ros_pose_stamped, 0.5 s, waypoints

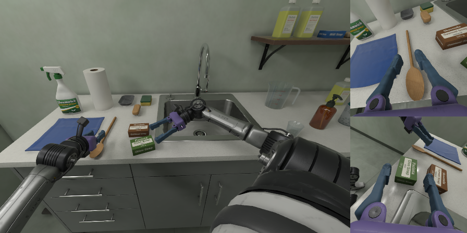R 490 -368 975, 40 85 -35, 90 -43 0, 78. L 657 -193 978, 65 -66 -38, -71 -71 0, 30. Camera 100 -65 1370, 57 -62 -54, -73 -68 0
right_pose: {position: {x: 0.4901, y: -0.3680, z: 0.9754}, orientation: {x: -0.694, y: -0.439, z: -0.481, w: 0.306}}
right_gripper: {position: 0.0780}
left_pose: {position: {x: 0.6570, y: -0.1930, z: 0.9776}, orientation: {x: 0.768, y: -0.318, z: 0.513, w: 0.214}}
left_gripper: {position: 0.0298}

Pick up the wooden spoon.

right_pose: {position: {x: 0.4897, y: -0.3687, z: 0.9760}, orientation: {x: -0.694, y: -0.439, z: -0.481, w: 0.306}}
left_pose: {position: {x: 0.6761, y: -0.2103, z: 0.9374}, orientation: {x: 0.768, y: -0.318, z: 0.513, w: 0.214}}
